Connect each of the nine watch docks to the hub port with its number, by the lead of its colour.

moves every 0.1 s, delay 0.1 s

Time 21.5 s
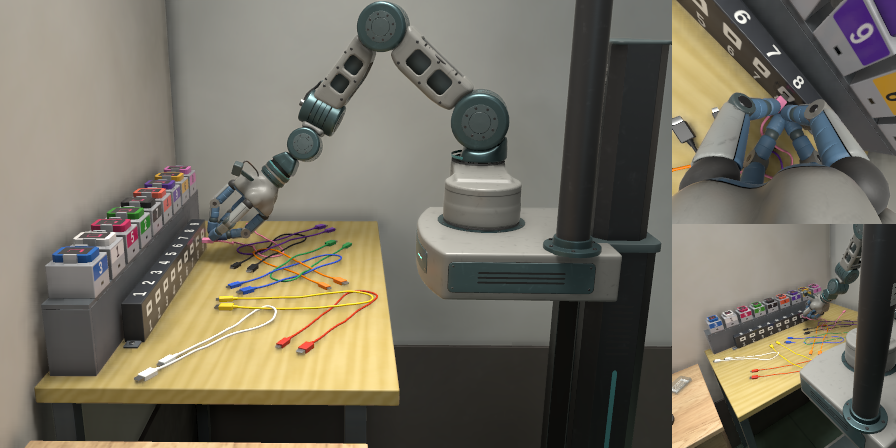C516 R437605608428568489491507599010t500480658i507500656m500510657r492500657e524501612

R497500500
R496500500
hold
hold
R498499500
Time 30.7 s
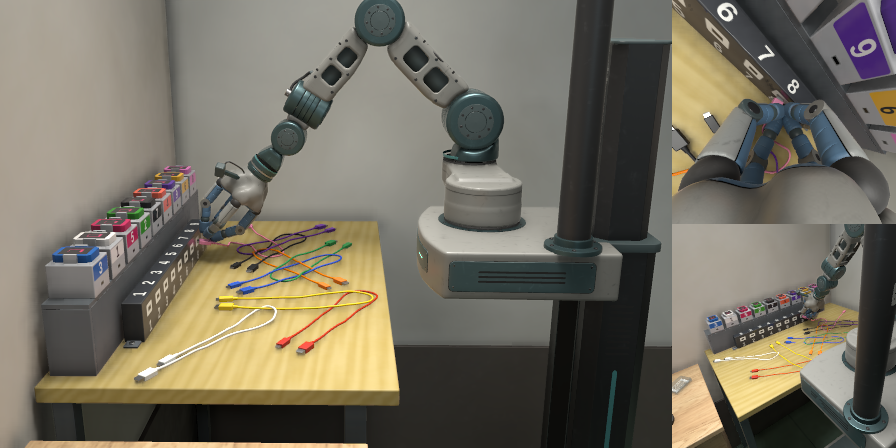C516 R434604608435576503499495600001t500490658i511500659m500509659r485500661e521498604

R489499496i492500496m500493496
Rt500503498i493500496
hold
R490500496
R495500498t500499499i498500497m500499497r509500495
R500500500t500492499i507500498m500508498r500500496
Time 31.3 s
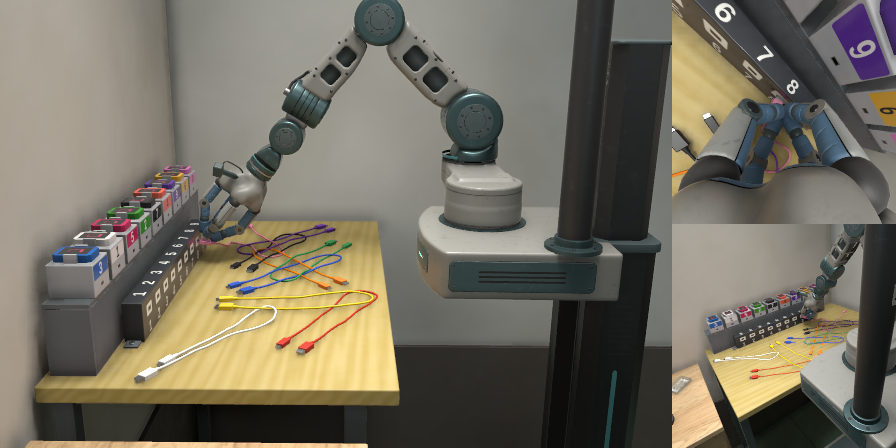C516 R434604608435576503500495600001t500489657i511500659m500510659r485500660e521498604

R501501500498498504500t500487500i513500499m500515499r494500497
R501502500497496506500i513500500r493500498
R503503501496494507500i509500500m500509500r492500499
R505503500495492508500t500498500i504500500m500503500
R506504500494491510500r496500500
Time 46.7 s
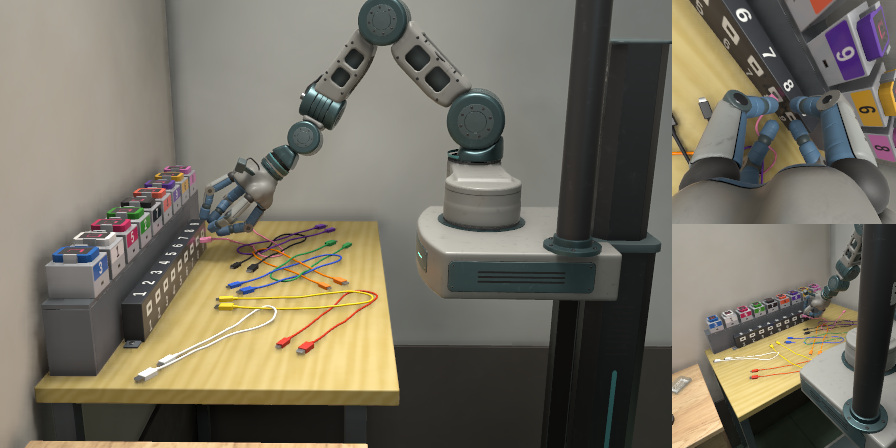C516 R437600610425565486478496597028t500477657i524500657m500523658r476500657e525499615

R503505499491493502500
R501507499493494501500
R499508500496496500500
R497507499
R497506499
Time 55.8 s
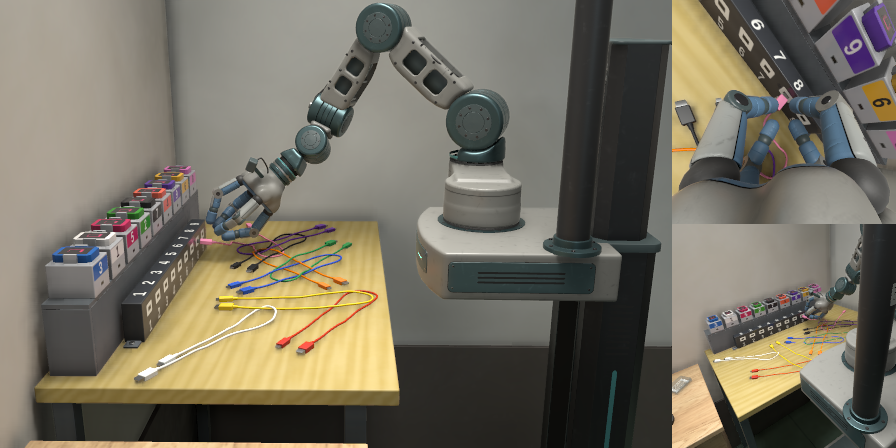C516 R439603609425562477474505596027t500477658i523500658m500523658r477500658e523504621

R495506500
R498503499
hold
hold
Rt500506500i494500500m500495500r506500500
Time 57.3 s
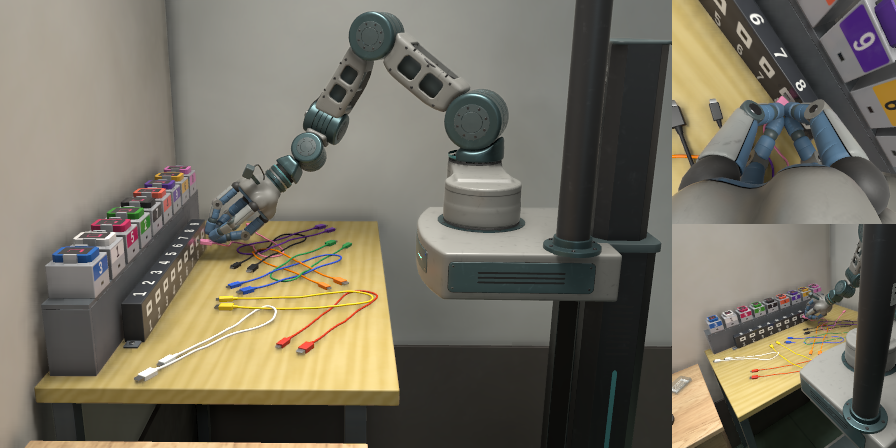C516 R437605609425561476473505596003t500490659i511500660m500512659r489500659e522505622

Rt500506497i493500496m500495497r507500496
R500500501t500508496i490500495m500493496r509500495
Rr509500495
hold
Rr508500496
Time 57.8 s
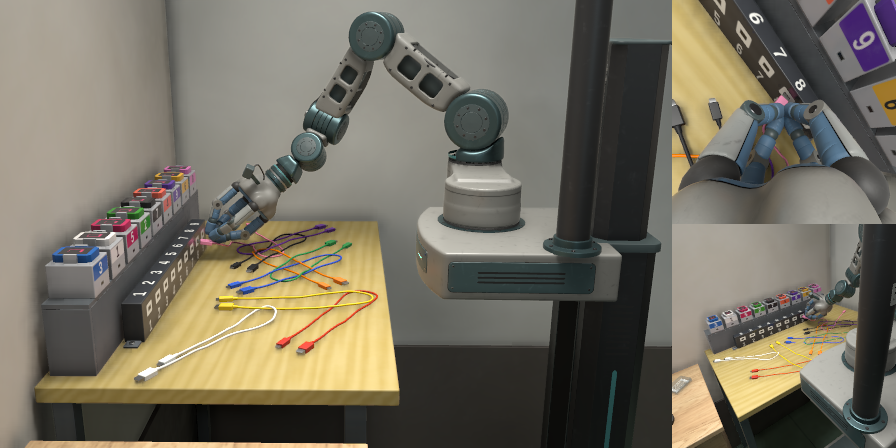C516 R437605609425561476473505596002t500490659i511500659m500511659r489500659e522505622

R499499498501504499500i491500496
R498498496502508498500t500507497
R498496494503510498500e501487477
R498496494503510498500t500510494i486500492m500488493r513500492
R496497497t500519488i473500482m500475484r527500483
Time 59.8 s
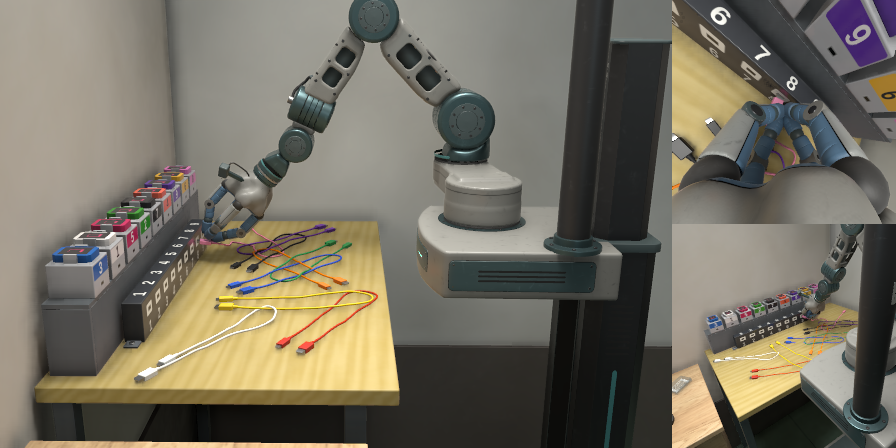C516 R435604608432573508511499599001t500491659i511500660m500510658r486500660e518496602

R490498495i491500496m500495497
R490498496r512500495
Ri492500496
Rt500505497i492500495
hold
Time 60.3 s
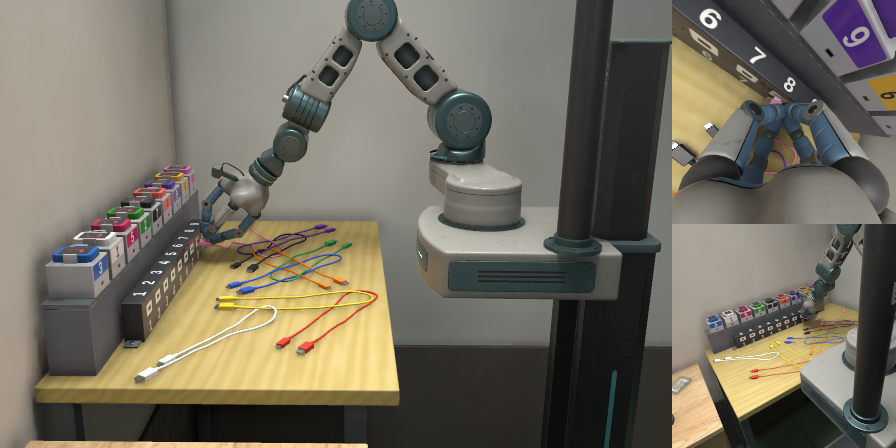C516 R435604608433574510513498599001t500491658i511500659m500510658r484500661e517496600

Rr514500494
Ri493500496
R492499496t500504497m500496497
R495500498t500499498i498500497m500500498r509500495
R498501500t500491499i507500498m500508499r500500496
R499501500499497503500t500486500i513500499m500512500r494500497
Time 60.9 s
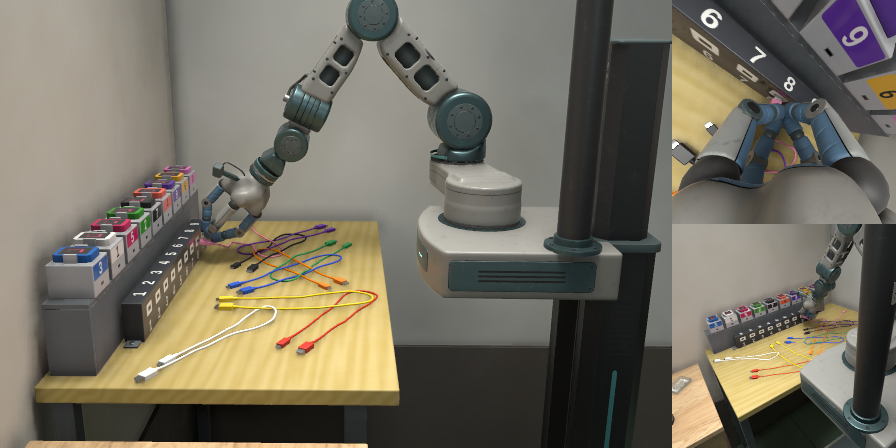C516 R435604608432573510513498599005t500488657i513500658m500512656r485500660e518496601

R500501500498495504500i512500500m500511501r493500498
R502502501498493504500r493500498
R503502502498492504500t500498500i503500500r494500499
R503502502497490505500m500501500
R504502501497488506500t500501500i499500500r499500500
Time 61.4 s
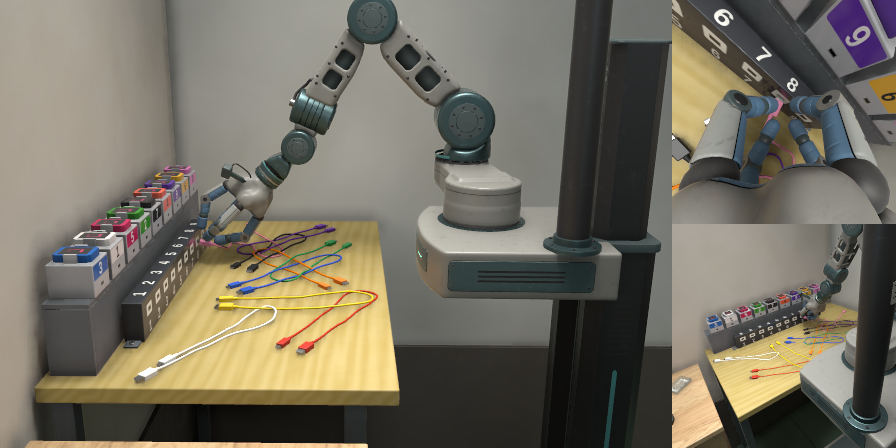C516 R435605608427568498500502600027t500476657i524500657m500523657r477500656e519498607

R504502501497487507500r501500501
R503501502497487507500t500501500m500499500r502500501
R502501502498491505500i499500500
R501500500
Rt500501500i499500500
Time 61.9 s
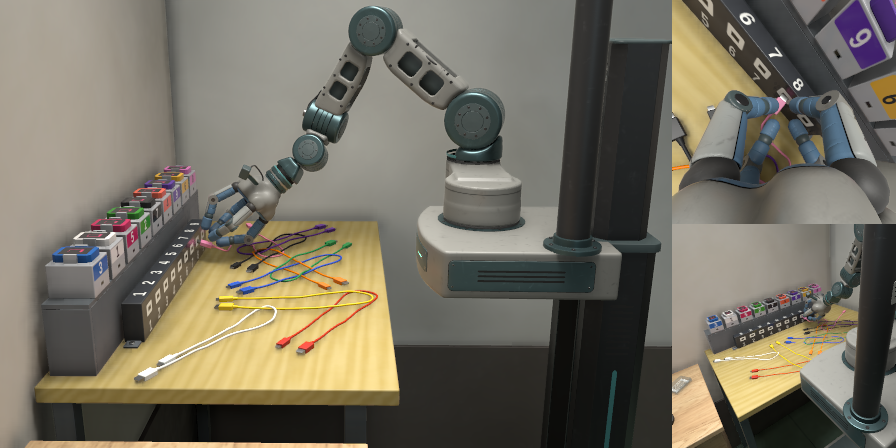C516 R437605608423561483483505598025t500477657i523500657m500522657r478500657e521503617

Ri499500500
hold
R500504500
R500507501t500505500i495500500m500495500r505500500
R500505501500499500500
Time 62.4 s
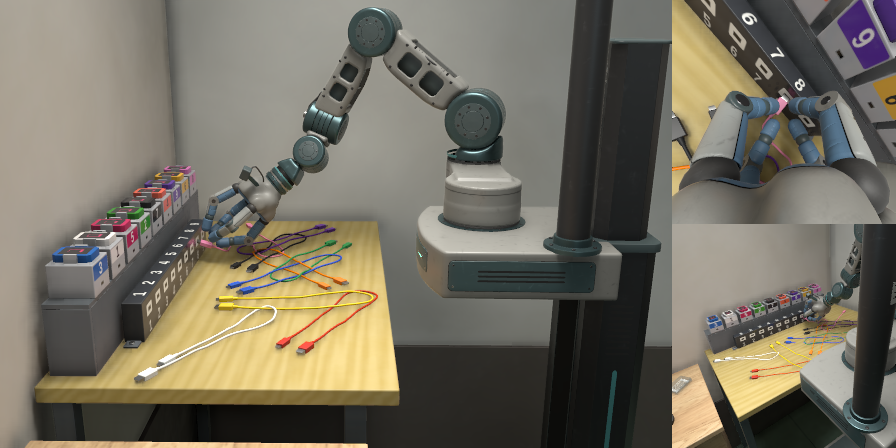C516 R437607608423561483483505598023t500479657i521500658m500521657r479500658e520504618

Rt500505500i495500500r505500500
R501500500t500505500i495500500m500495500r505500500
Rt500505500i495500500m500495500r505500500
Rt500505500i495500500m500495500r505500500
Rt500505500i495500500m500495500r505500500
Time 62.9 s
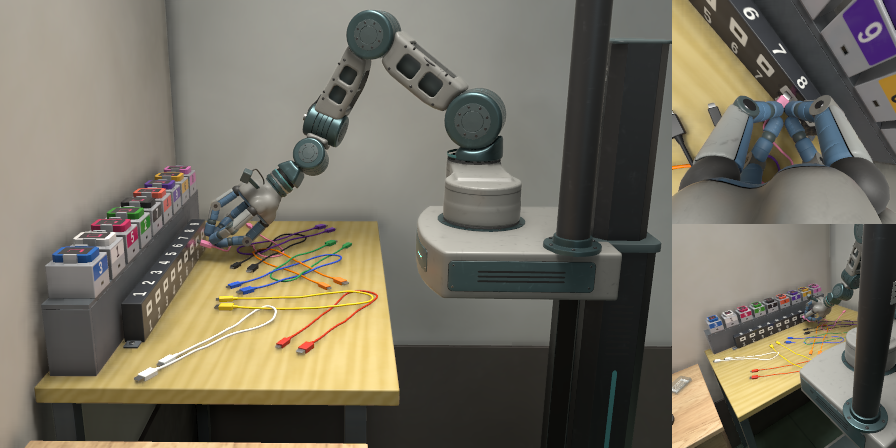C516 R437607608423561482482505598007t500487658i514500658m500514657r486500658e520505618

Rt500505500i495500500m500495500r505500500
Rt500506500i494500500m500495500r506500500
Ri493500499m500494499r507500499
Rt500505497i494500497m500494497r507500497
Rt500507496i491500495m500491496r510500495
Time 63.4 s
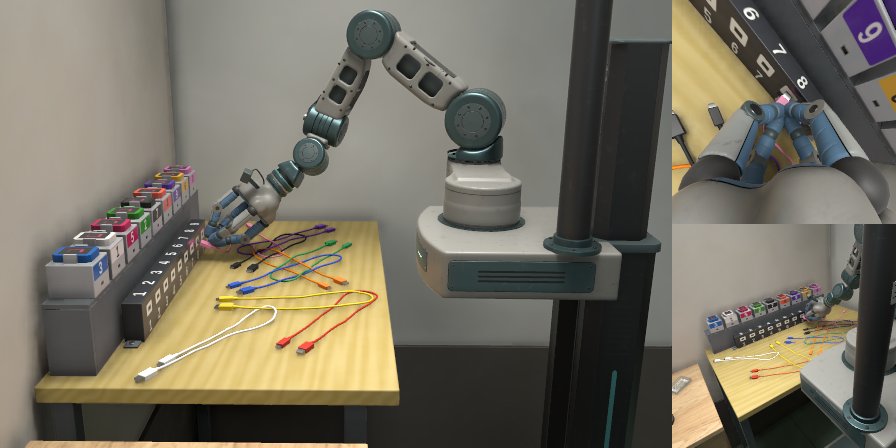C516 R437607608423561482482505598002t500490659i511500659m500511659r489500660e520505618

Rt500508496i490500495
Ri491500496
Ri491500496
R499499500499500499500t500507497r509500496
R496497501494501499500t500506497r508500496
R493496501490501498500i492500496
R492495502487501497500
R489494500487500498500
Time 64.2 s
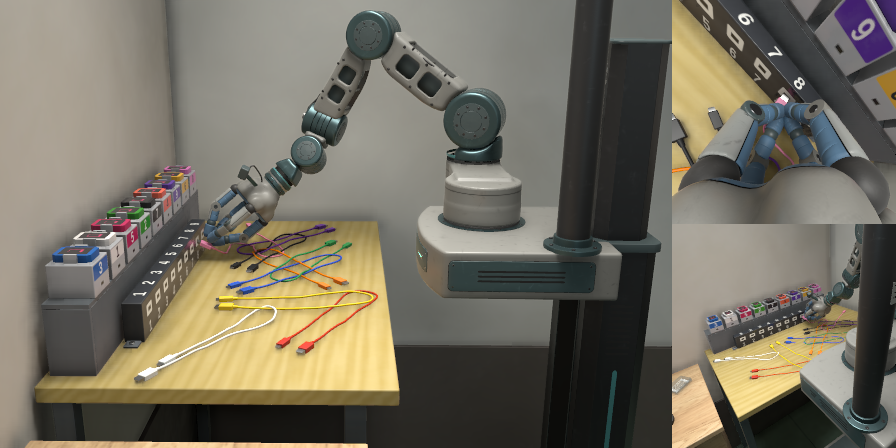C516 R436606609425562477483515597001t500490659i511500659m500510659r487500660e520506622

R489495499492500500500
R490496498t500505497m500493496
Ri492500496m500494496r516500493
R498501499i493500496
R498500500t500504497
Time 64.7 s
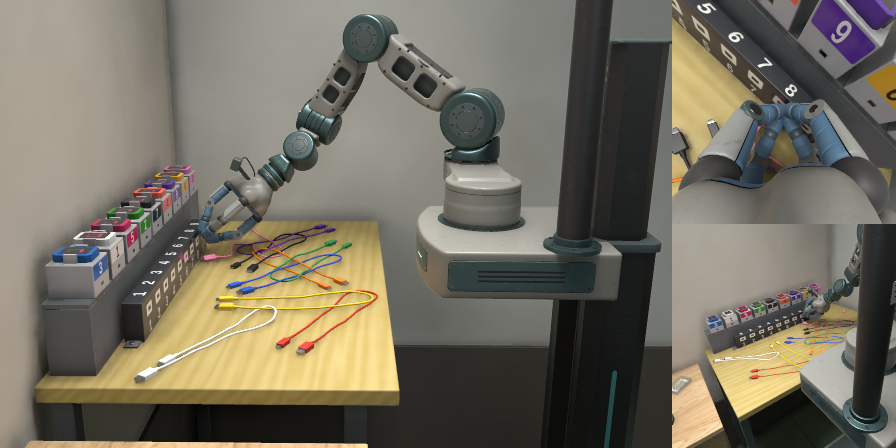C516 R433605609426560472484525596000t500491658i511500659m500510658r488500660e519507623

Ri494500496m500494497
hold
R499500500t500504498
R500500501t500503498i495500497m500495497r509500495
Rt500498499i500500498m500500498r504500496
Rt500490499i508500499m500508499r495500497
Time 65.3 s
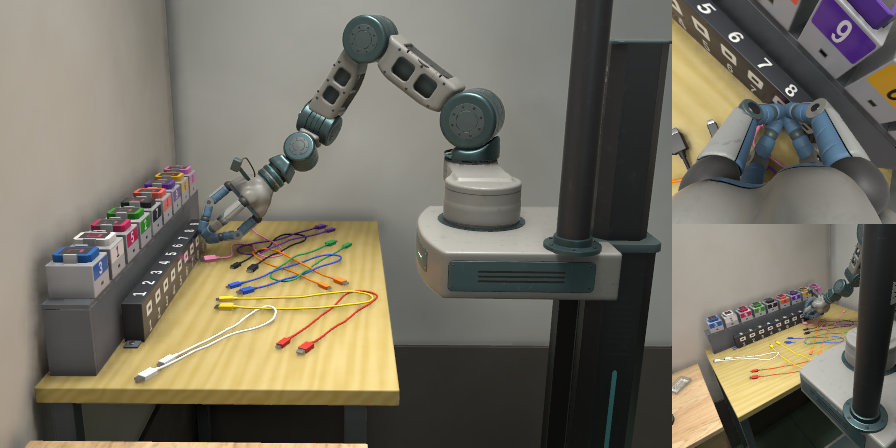C516 R433605609425560472484525595001t500490657i512500658m500510658r488500659e519507624

Rt500484500i514500500m500514500r489500498
Ri515500500m500513500
R500499500t500492501i514500502
Rt500498500i513500503m500503500
Rt500501500
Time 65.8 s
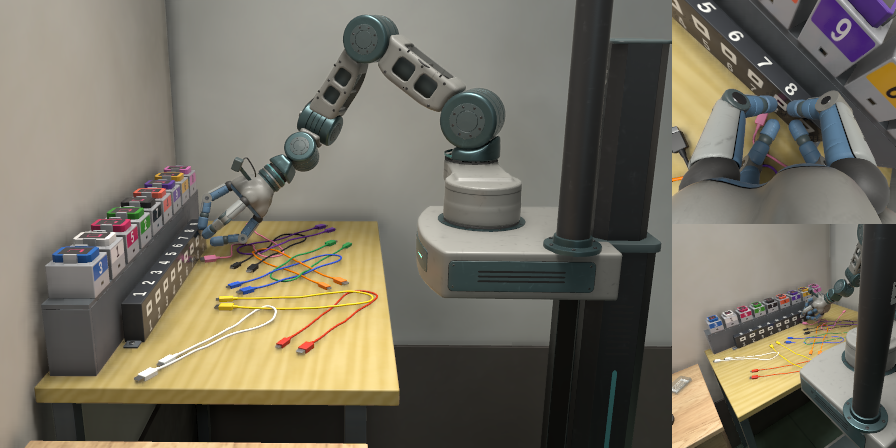C516 R434605609425560472484525595030t500475657i519500654m500524657r477500657e519507624

Ri511500504
R499499499i511500505
R500498499t500501500m500499500
R502496499t500501500i512500506
R504494499
R509492499t500501500i505500503r501500500
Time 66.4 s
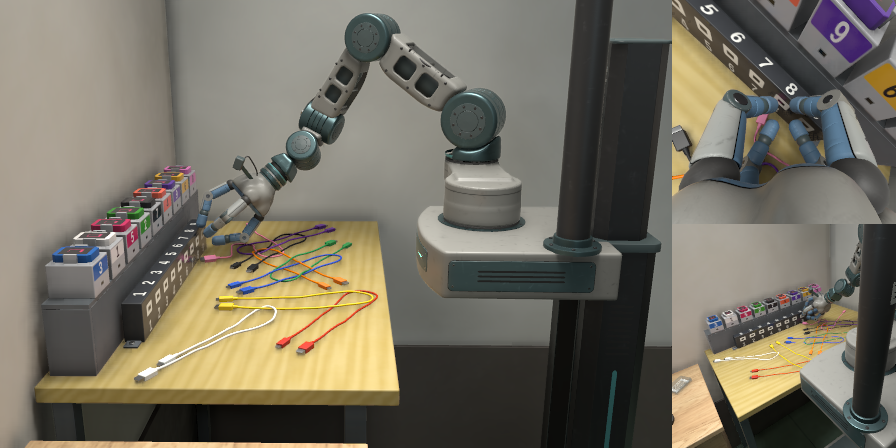C516 R435604609425560472484525596028t500476657i529500659m500523657r477500657e520506623

R513490499t500501500i495500499
R516487500i493500497
R516487500e520490497
R514490500i496500498
R511493499
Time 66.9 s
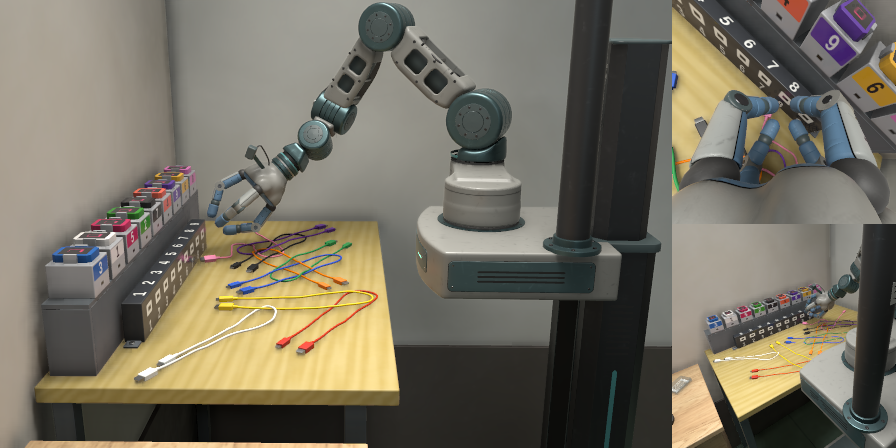C516 R442598609425560472484525596027t500477657i524500657m500523657r478500657e529500622

R505496499i499500500
hold
hold
hold
R503499500501498499500i499500500
R506497499503497497500t500503499i494500498m500495498r505500498
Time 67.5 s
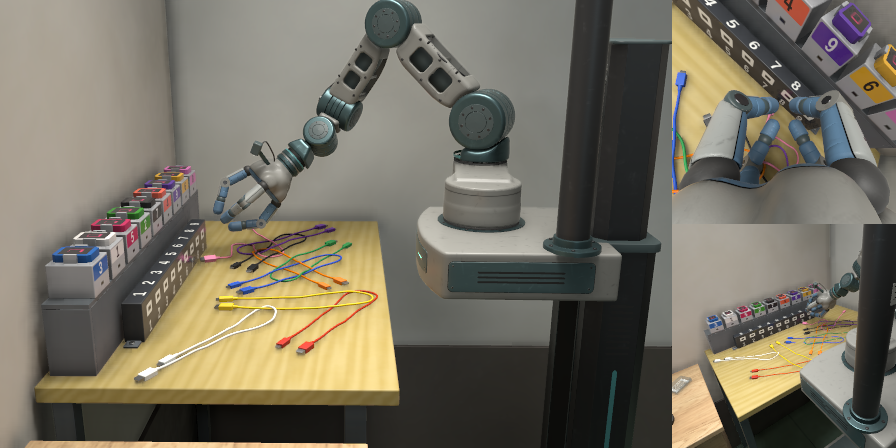C516 R444597608425560471483525595027t500477657i523500657m500523657r478500657e530499622

R507495500506494495500t500501500i499500500m500501500r500500501
R505495499508491494500t500503499i496500498m500496498r504500498
R503496500510490493500t500500501i502500501m500501501r499500501
R501497500511489493500m500500501
R498498499512488493500r498500501
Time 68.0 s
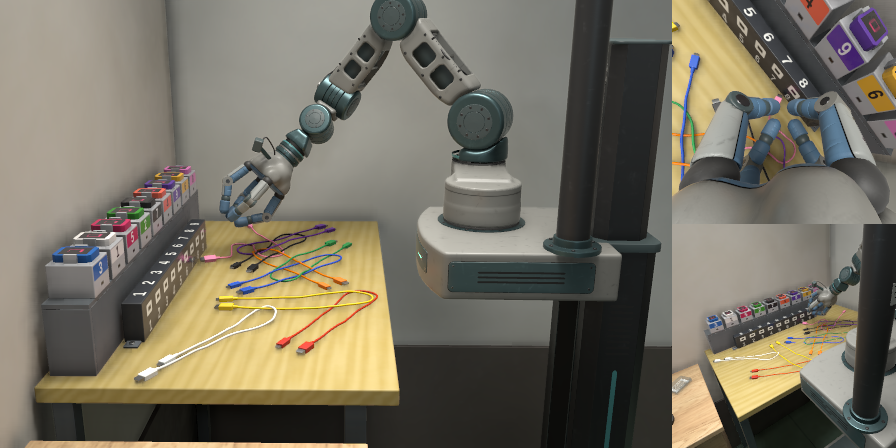C516 R447595608436571471472514595022t500479657i520500657m500521656r480500657e533494619

R497499500513488493500
R496501501513488494500
R496502502513488495500t500498500i502500500m500502500r498500500
R495504503513489496500r498500500
R494505502512490497500i502500500
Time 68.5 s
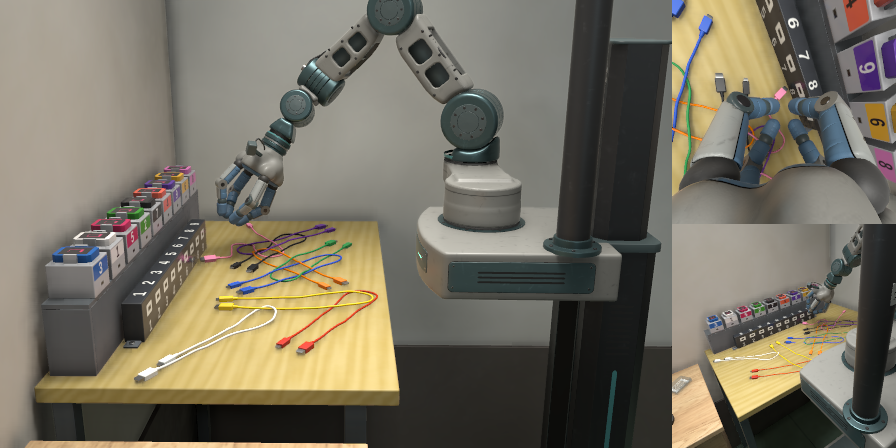C516 R446596609449583476452496588025t500478658i522500657m500522657r478500657e529493615

R495506500510492498500
R497506501508494498500
R499505501505496499500
R499504501503497500500
R499503500
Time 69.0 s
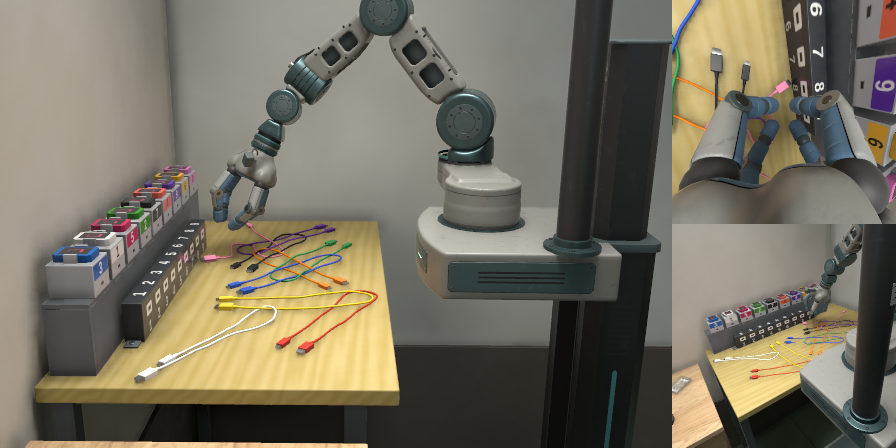C516 R444599610454587483442485580027t500477658i523500658m500524657r477500657e526494613

hold
hold
hold
R497502499500500501500
R492505497499500504500
R487511495497500509500
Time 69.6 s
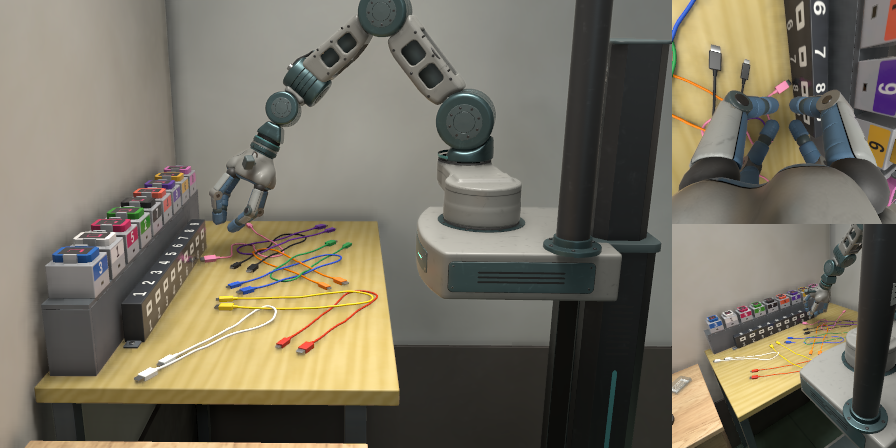C516 R443600610453587483441484579027t500477658i523500658m500524657r477500657e524495613

R485515494496500512500
R487518495496500513500
R489517496496500512500
R492516497497500509500
R495514498498501505500e494515504
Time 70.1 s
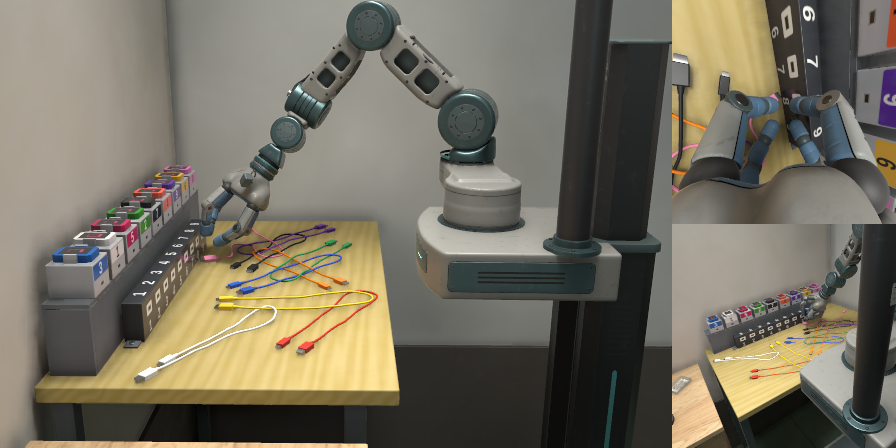C516 R436608607438575477445478581028t500477658i523500658m500524657r477500657e518503617

R497512499499500503500
R498509499
R498507500
R499504499
R499502499t500499500
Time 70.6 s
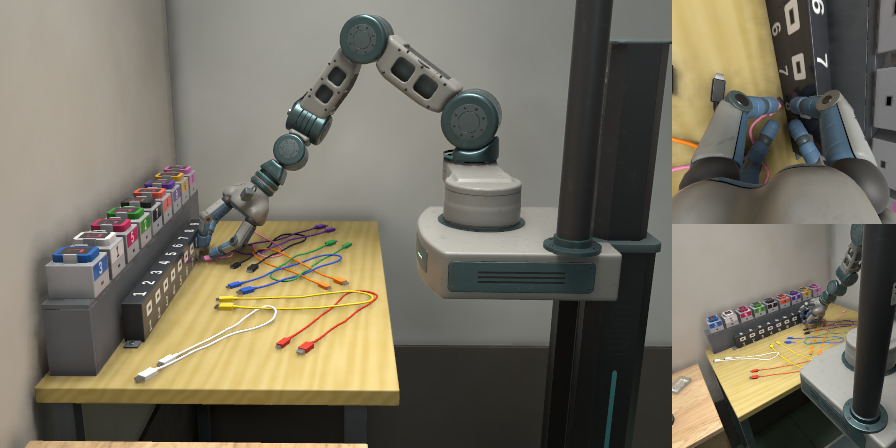C516 R434612606435572476446477581026t500477658i523500657m500522657r477500657e517507618

Rm500502501
hold
Rt500498500
hold
Ri502500501m500503502
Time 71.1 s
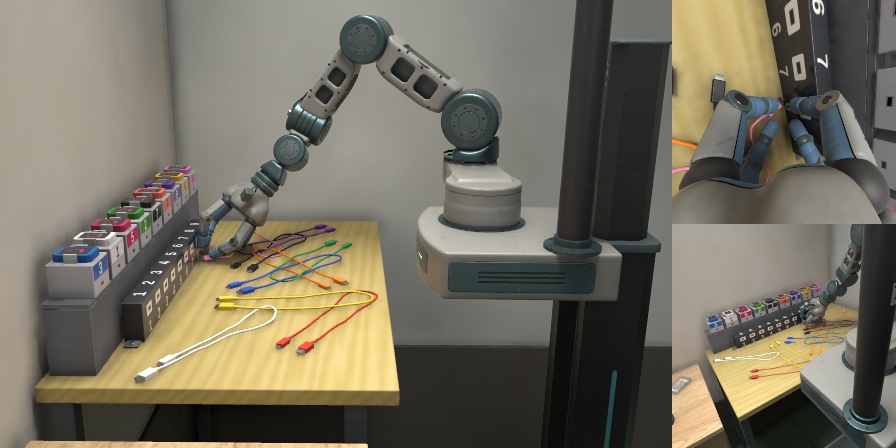C516 R434612606435572476446477581026t500477657i523500657m500522657r477500657e517507618

hold
Rm500504502
hold
hold
R500503500t500504500i496500500m500497501r504500500
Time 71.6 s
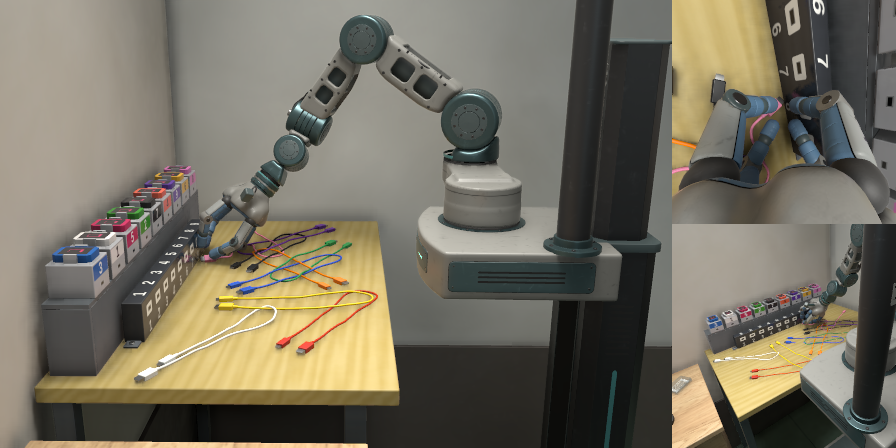C516 R434612606435572476446477581027t500476657i523500657m500522657r477500657e517507618

R500504500m500496500
Rt500504500i495500500m500495500r504500500
R500502501t500499500i495500500m500494499r504500500
Ri495500500m500495500r503500501
Ri495500500m500495500r504500500
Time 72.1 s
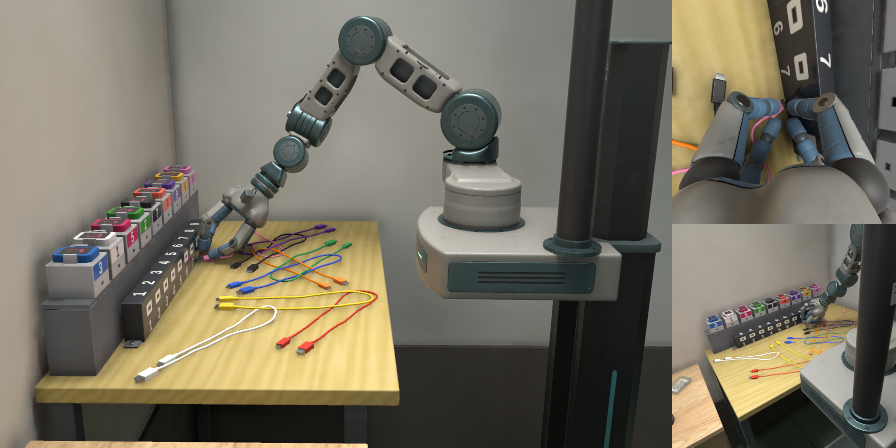C516 R434613606435572476446477581018t500479657i518500657m500517657r482500657e516508618

R501502500i495500500m500496500r504500500
Ri495500500m500495500r505500500
Ri495500500m500495500
Ri495500500m500495500r505500500
Ri494500500m500494500r506500500
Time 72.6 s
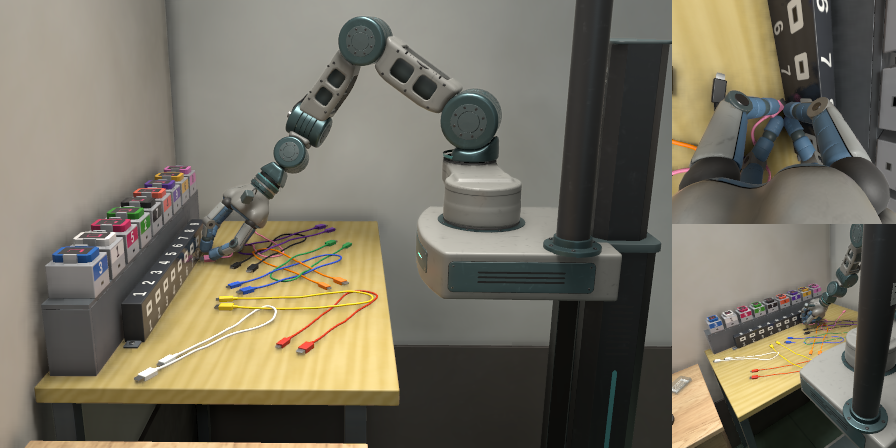C516 R434613606435572476446477581014t500479657i512500658m500511658r487500658e516508618

Ri494500499r506500499
R500499500i496500498m500496498r504500498
R500497500t500509496i482500489m500482489r517500490
R500496500t500518491i470500479m500470479r529500480
R500495500t500520490i467500477m500467476r531500478
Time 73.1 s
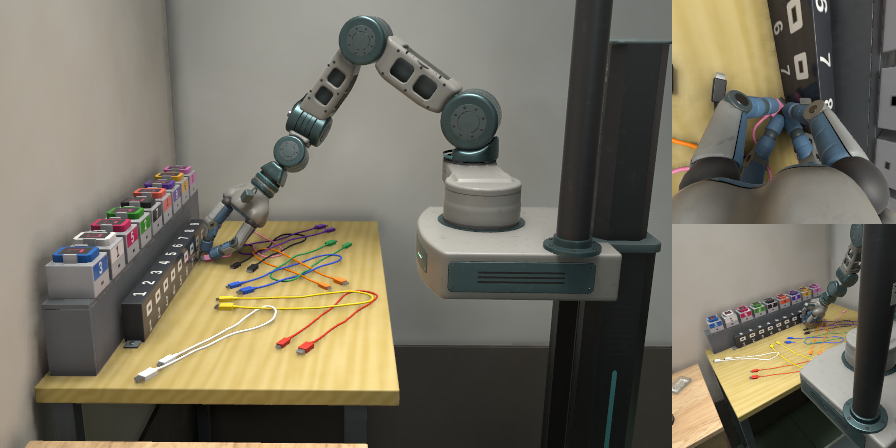C516 R434613606435572476446477581011t500479656i509500658m500510659r490500658e517507618

R498490499t500513493i476500484m500475483r523500485
R497485498t500509496i483500489m500481488r516500490
R495484498t500511495i479500487m500477486r519500488
R495485498t500514493i476500484m500473483r523500485
R495488499t500509496i482500490m500480489r516500491
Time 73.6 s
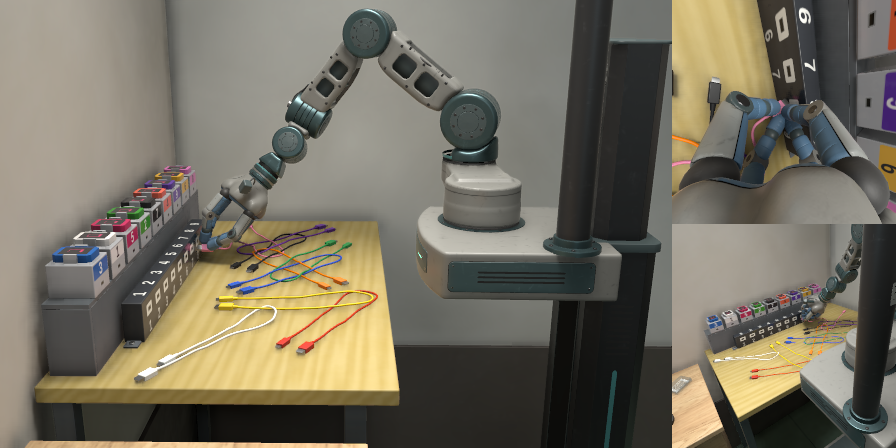C516 R433607606435572476446477581011t500480656i508500658m500510659r491500657e519503617

R494491498t500511495i479500487m500477486r520500488
R494495499t500514493i476500484m500473483r523500485
Rt500516492i472500481m500470480r527500482
Rt500518490i470500478m500467477r529500479
Rt500520488i467500475m500464473r532500476
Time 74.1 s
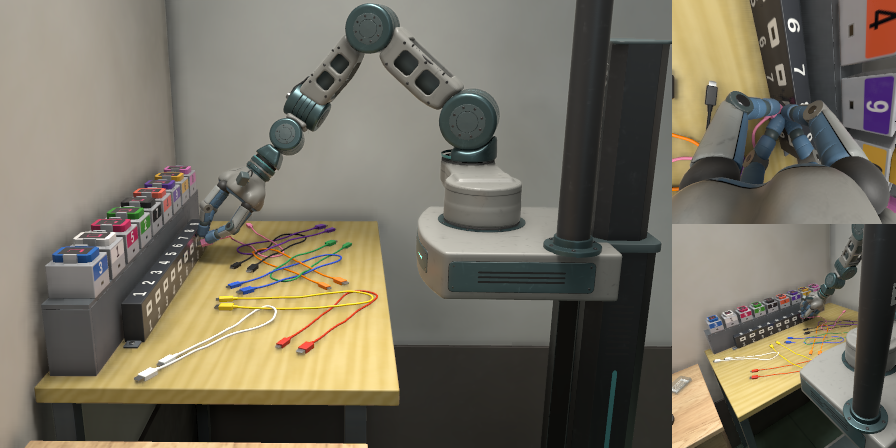C516 R433604605436573476445478581011t500480657i508500658m500510659r491500657e519502616

Rt500521487i466500473m500463471r534500474
R496497500t500521488m500463472
R496493500498502502500
R498488501496503502500
R501484501493505502500
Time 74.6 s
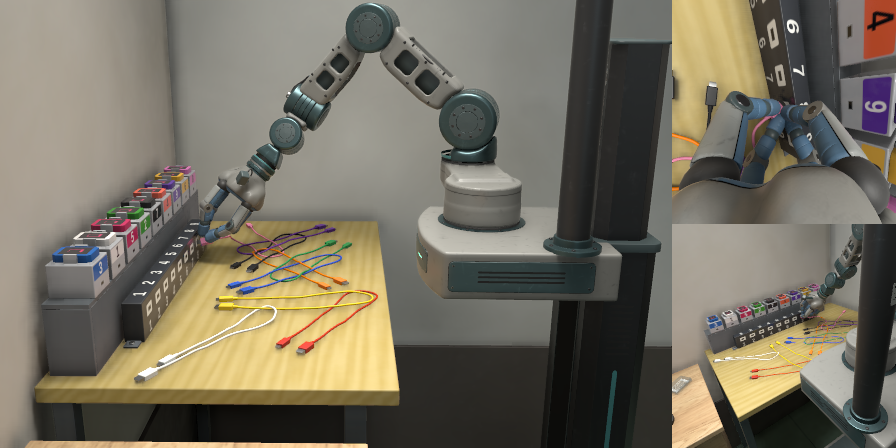C516 R433603605435572476446479582010t500480656i507500657m500510659r492500657e521501616

R505483501491507503500
R509486503488509503500
R513491503487509503500t500519490i469500477m500466475r529500479
R513496504486509504500t500515492i474500481m500470480r525500483
R512501503486509504500t500510495i481500488m500478486r518500489
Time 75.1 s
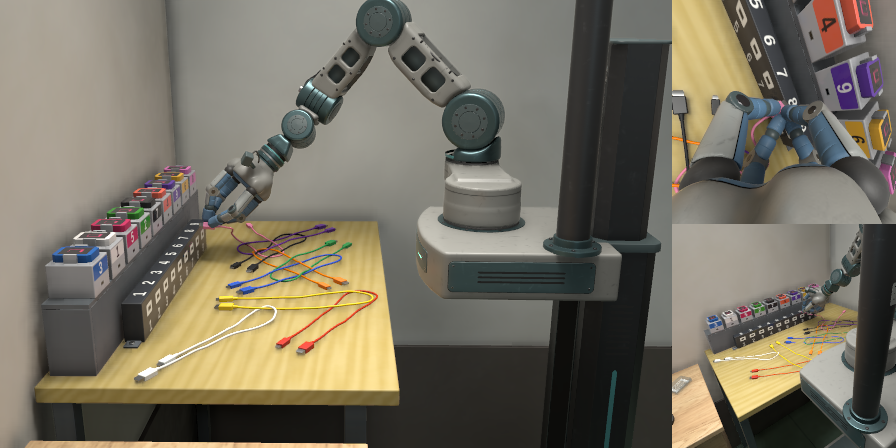C516 R437596606429564472459494591010t500480656i507500657m500510659r492500657e527499620

R510505504486509504500i482500488m500478487r517500490e506514512
R507509504487509505500t500509496i483500490m500480488r515500491
R503513504488509505500
R498516503490507504500
R492516503494504503500
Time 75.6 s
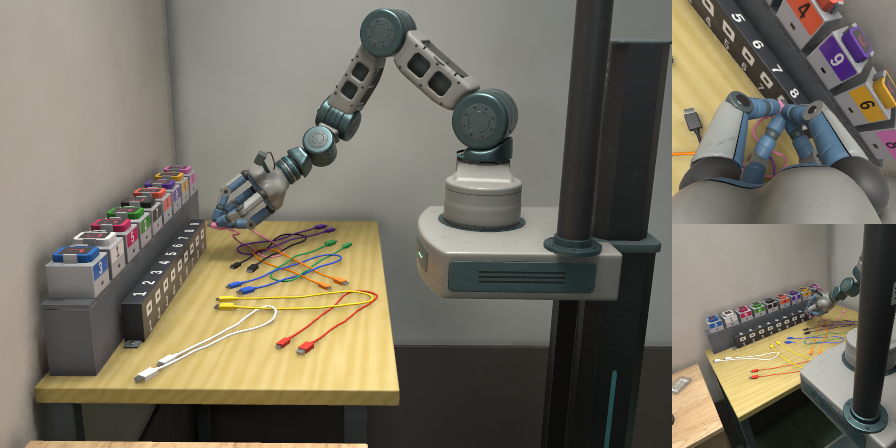C516 R440600608420552471474514596011t500480656i508500658m500511659r492500657e526508626

R490515502497502502500
R491511500
R493507499
hold
hold
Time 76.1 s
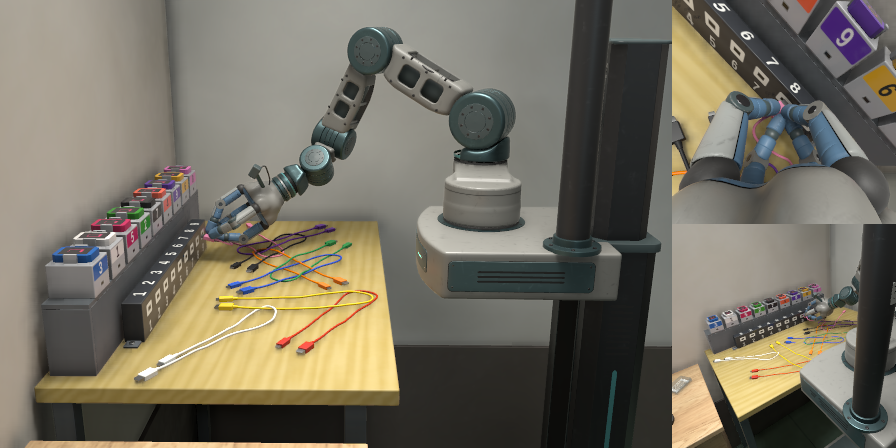C516 R436606608418549471476518596011t500480657i508500658m500511659r492500657e521513627

hold
hold
hold
R500500501498497496500
R499500502497494492500
R499501502496493490500t500510495i481500488m500478487r517500490
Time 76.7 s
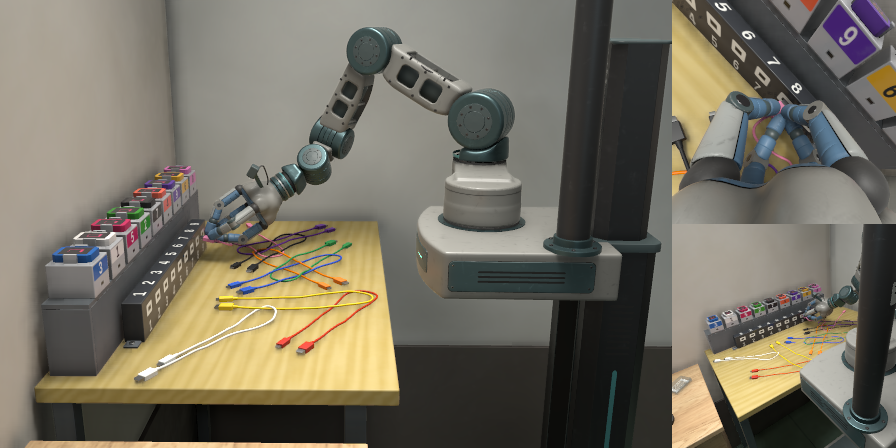C516 R436606609422552466474521594011t500480657i508500658m500511659r492500657e521512628

R499501501497493490500t500509496i483500490m500479488r516500491
R499501501497493490500
R499501501497493491500
R499501501498495494500
R500500500499498498500
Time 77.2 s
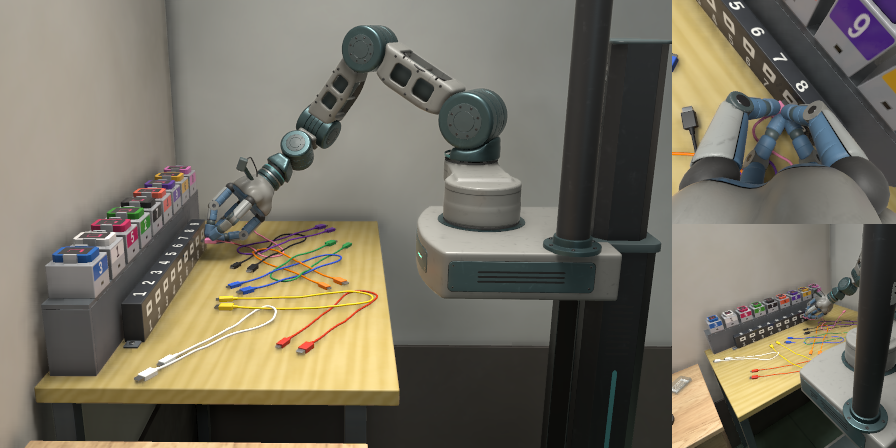C516 R436607609435561456467530590011t500480657i508500658m500511659r492500657e519512630

R500499500
hold
hold
R498501500498500499500
R496501500496500499500
R495501500
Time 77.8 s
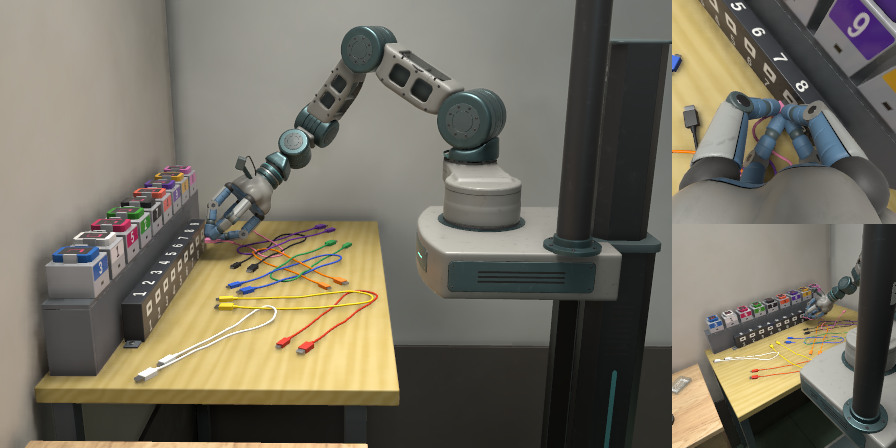C516 R435607609436561454467532589011t500480657i508500658m500511659r492500657e518513632

R495500500
R496500499
R497500500
R496500500
R495500500t500510495i481500488m500477486r517500489
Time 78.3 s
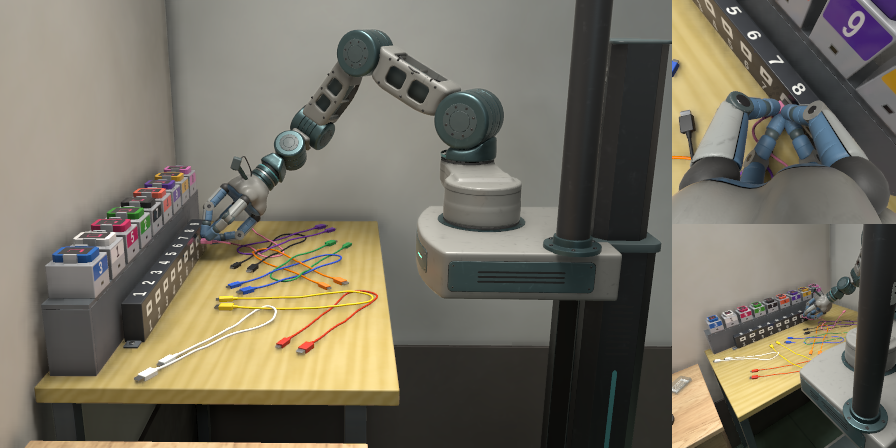C516 R434607609436561452467534588012t500480657i508500658m500511659r492500657e516514632

Rt500513494i478500486m500474484r521500487
Rt500515492i474500483m500471481r524500484
Rt500517491i472500480m500468478r527500482
Rt500519489i469500476m500465474r530500478
Rt500521487i466500473m500462471r532500475
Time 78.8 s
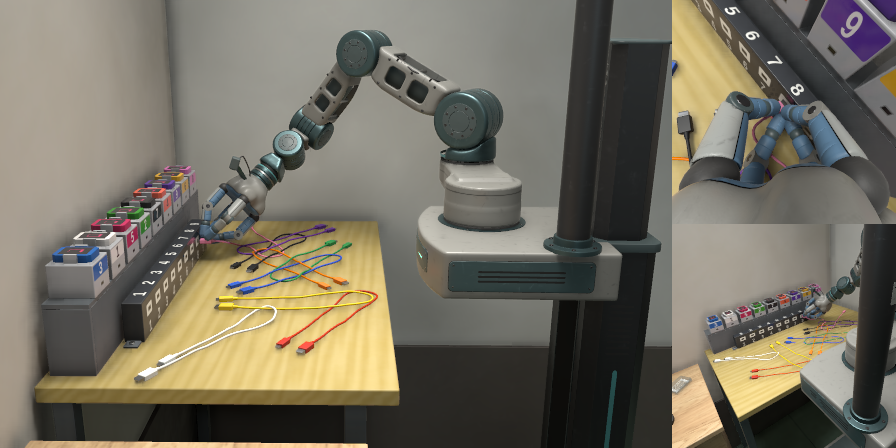C516 R433607609436561452467534588011t500480656i507500657m500511659r492500657e516514632

hold
Rt500521488i467500474
hold
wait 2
R497500500
R496500500
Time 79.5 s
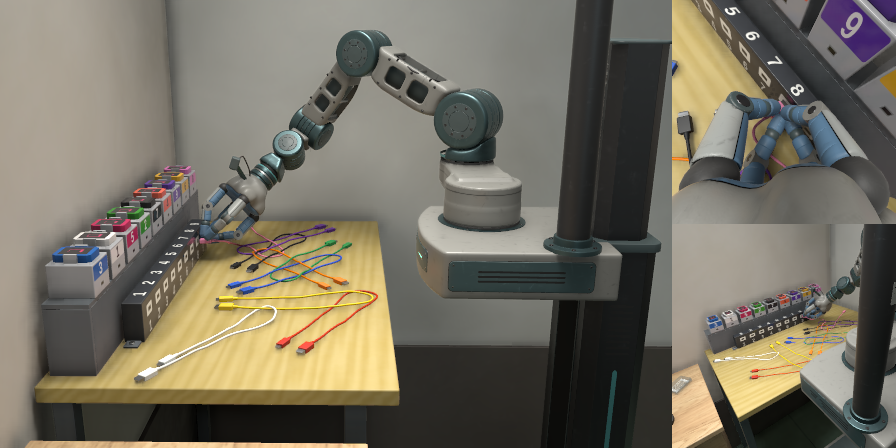C516 R433607609437561452467534588011t500481656i507500657m500510659r493500656e516514632

R495500500
hold
hold
R496500500
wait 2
R498500500t500519489i471500477m500466475r528500479
R500500500500500500500t500511495i487500489m500483487r512500490
R500500500502500500500t500501499i507500498m500504496r493500499
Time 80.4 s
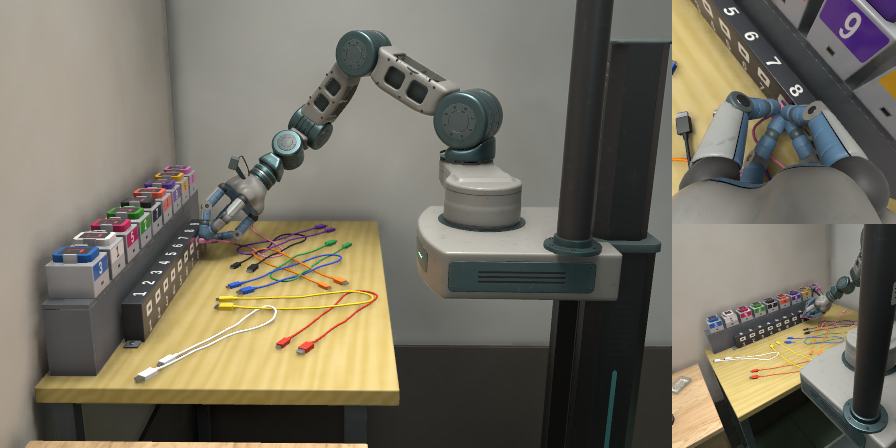C516 R433607609437561452467534588011t500481656i507500657m500511659r493500656e516514632

R501499500505499501500t500498501i515500500m500511498r486500501
R503497500510498502500t500497502m500510500r484500503
R504495499514497503500i512500503r484500503
R503494497516497503500t500499501i511500504r493500502
R503495495517496503500i510500503r499500500
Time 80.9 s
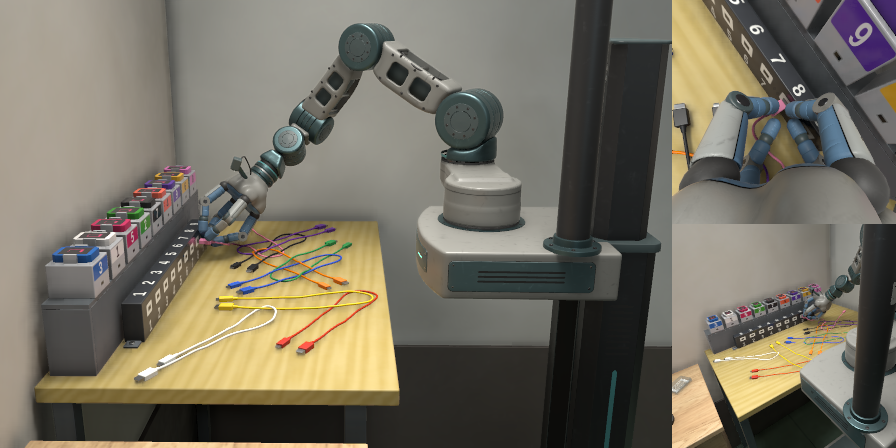C516 R434606609436566460463519591024t500477658i518500656m500521657r476500658e518508626

R503496495517496503500t500501499i509500503r503500500e509487480
R503498495517496503500
R502499494517496503500
R501500494517496502500i500500501
R501501494517497502500i497500499
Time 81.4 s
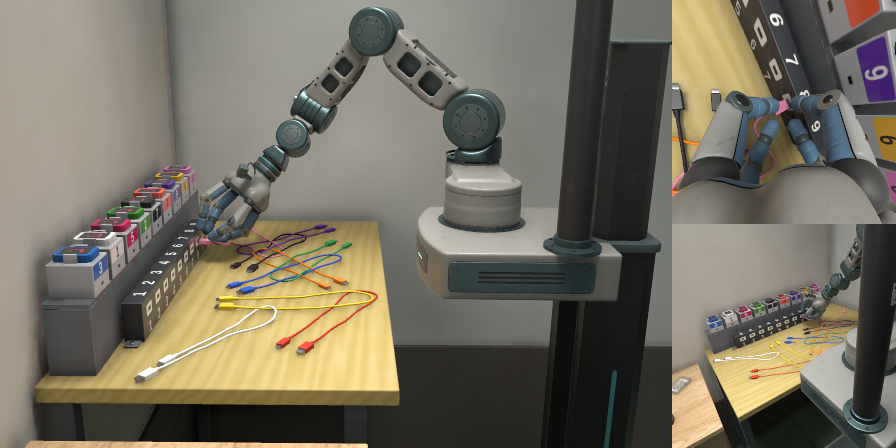C516 R435604607434571476456488589024t500478657i527500659m500521657r478500658e522502616

R502502495517497503500i496500499
R501503495517496503500
R501502496517496503500i498500499
R501502497516497503500
R500501497515497503500
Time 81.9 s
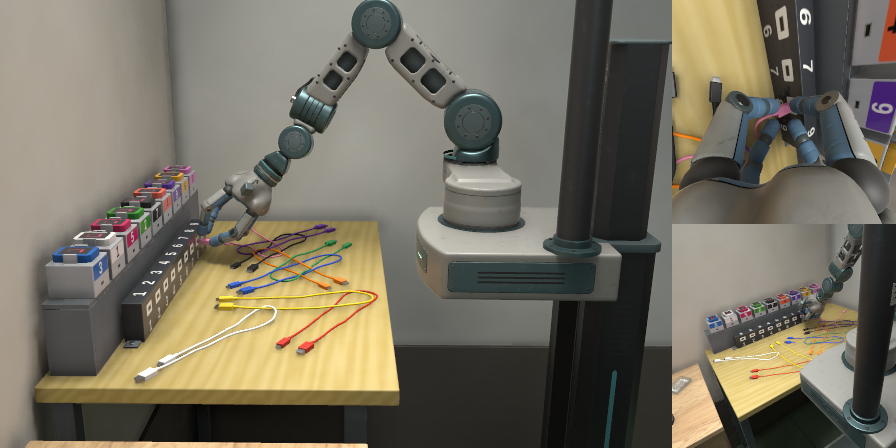C516 R436605605431572494451460578024t500478657i523500658m500521657r478500658e521499607

R500501498510498501500
hold
hold
hold
R500501500500501500500t500505500i495500500m500495500r506500500
